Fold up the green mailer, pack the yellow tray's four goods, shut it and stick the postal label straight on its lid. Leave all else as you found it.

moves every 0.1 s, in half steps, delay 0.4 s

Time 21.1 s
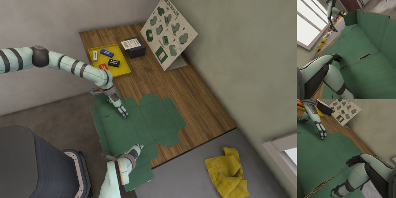C558 R506679282490599510571500571075t514495604i518583605m504584605e471648192 L483696344502600500425501567081t512531589i517390589m504390591e396641376

hold
R508492491504506505500t500496500i500504500m500504500 L493508503
R524480472513520517500t500491497i500509497m500509498 L493486503m500518508
R537472459521532527500t499486494i500513494m500514495 L499476483505492508500
R538470453523536531500t501484492i500515491m500514493 L511484443504480505500m500508504
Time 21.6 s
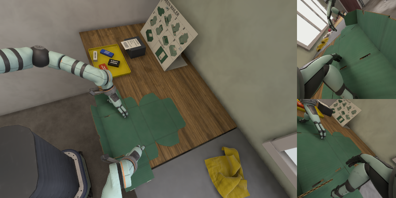C558 R507679282490599510570500571075t513495604i518583605m504584605e471648192 L483696344502600500425502567081t512531589i517390589m504390591e396641376

R534472455523534531500t501487493i500513492m500512493 L517492414502472504500m500495499
R531480465522534530500t499493495i500510493 L519496404501468503500m500485494
R525488478522536530500i500507494 L520498405500468500500
R521496489522536530500t499499499i500506495 L519500406500468500500m500490494
R517502499523534531500i500504496 L515508425500474500500
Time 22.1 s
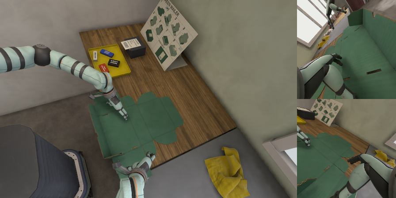C558 R516672273473590533586508550080t514477597i518599600m504600598e470645183 L485693334498600501417498556081t513531589i517390589m504405599e400639375

R513508506523534531500i501503497 L507524462m500497498
R510512511522534530500i501503497 L499530490501496494500
R508512514523534528500i501503497 L495516501507498485500
R508514514523536528500i500503497 L495508504511500481500i501501501m500503503
R509514512522536530500i500503497 L495504504514502473500m500503502
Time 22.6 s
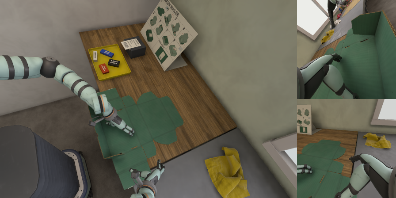C558 R521671270464572559593525526080t512475595i517603597m504604596e468646181 L490695314497600501407497536081t513531589i517390589m503390591e408644365

R510514515522534530500i500503497 L495502504513500471500i500500501m500503502
R508514517522534530500i500503497 L495502504510500471500
R508516517525530532500i500503497 L495504504507502476500m500503502
R508524521528520535500i500503497e486526534 Lm500503502
R501522533525510532500i500503497 Lt499499501i500501500m500504502
